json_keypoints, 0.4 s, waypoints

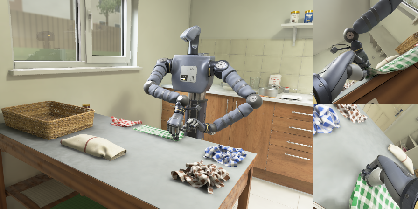R 591 130 14, 1 0 -100, 100 2 1, 0, tips 14 41 123, 23 43 123, 6 46 124, -10 41 57, -22 42 51. L 473 127 31, 81 -44 -38, -33 18 -92, 0, tips 15 -39 125, 25 -50 126, 7 -50 126, -10 -43 56, -22 -41 51. Base. Camera 1751 604 463, -87 -45 -21, -47 88 4
{"right": {"points": [589.6, 130.0, 134.4, 581.0, 129.5, 14.2, 601.0, 130.0, 14.5], "thumb": [13.6, 40.7, 122.9], "index": [22.9, 43.3, 123.2], "middle": [6.0, 45.8, 123.9], "ring": [-10.1, 41.5, 56.6], "little": [-21.8, 41.6, 51.2]}, "left": {"points": [375.2, 179.5, 76.9, 469.5, 128.5, 22.0, 476.2, 124.9, 40.5], "thumb": [14.9, -38.7, 125.0], "index": [24.8, -49.9, 125.6], "middle": [6.6, -50.1, 126.4], "ring": [-10.1, -43.0, 55.9], "little": [-21.8, -41.4, 51.0]}, "base": [0.0, 0.0, 0.000]}

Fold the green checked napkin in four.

{"right": {"points": [588.6, 127.5, 141.3, 581.0, 127.5, 21.1, 601.0, 128.0, 21.5], "thumb": [19.6, 74.3, 104.1], "index": [16.5, 29.0, 115.0], "middle": [3.8, 30.5, 114.1], "ring": [-10.1, 43.5, 55.6], "little": [-21.2, 40.8, 51.6]}, "left": {"points": [375.7, 176.9, 80.8, 469.7, 126.9, 24.6, 476.3, 122.6, 43.0], "thumb": [20.1, -79.6, 102.0], "index": [17.1, -29.9, 115.1], "middle": [3.6, -30.1, 113.3], "ring": [-10.0, -42.6, 55.9], "little": [-21.4, -41.3, 51.2]}}
